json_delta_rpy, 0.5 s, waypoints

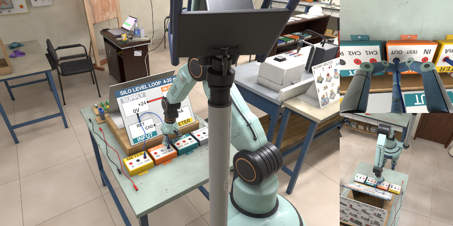R 487 44 76, 3 6 -100, 50 86 7, 2, tips 0 -7 132, 9 5 132, -8 6 132. Base. Camera -372 534 907, 73 -42 -54, -52 -86 -2

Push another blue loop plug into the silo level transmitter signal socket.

{"arm": {"position": {"x": -0.9, "y": -0.1, "z": 0.7}, "rotation": {"roll": 0.0, "pitch": 0.1, "yaw": 0.0}, "grip": 0.15, "thumb": {"thumb_x": 0.0, "thumb_y": -13.9, "thumb_z": 0.9}, "index": {"index_x": 8.9, "index_y": 5.0, "index_z": 1.0}, "middle": {"middle_x": -9.6, "middle_y": 4.5, "middle_z": 0.9}}, "base": {"forward": 0.0, "left": 0.1, "turn_left": 0.0}}
